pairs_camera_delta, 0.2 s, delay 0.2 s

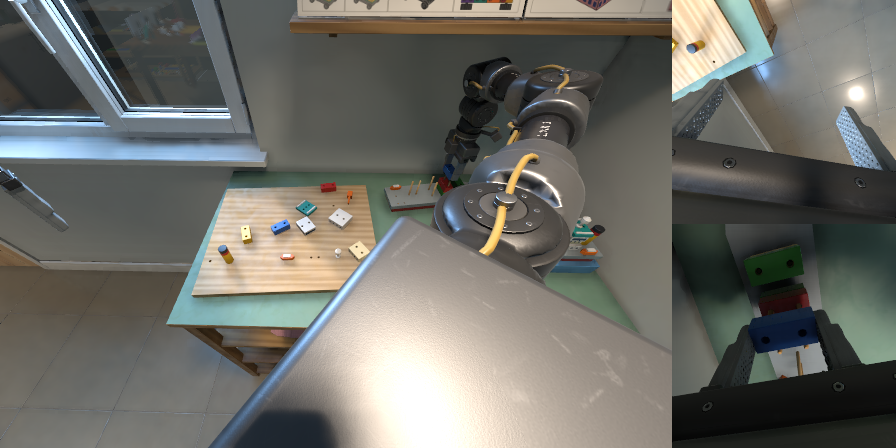R 381 -177 839, 0 64 77, 13 76 -63, 55. L -404 33 300, 0 64 77, -62 61 -50, 110. Base. Head -52 50. Camera 663, 0 -64 -77

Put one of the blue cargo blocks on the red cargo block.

R: position x=+1 y=+9 z=+9 rotation rx=-0.1 ry=-0.1 rz=+0.2 grip=-6 | L: position x=+0 y=+0 z=+0
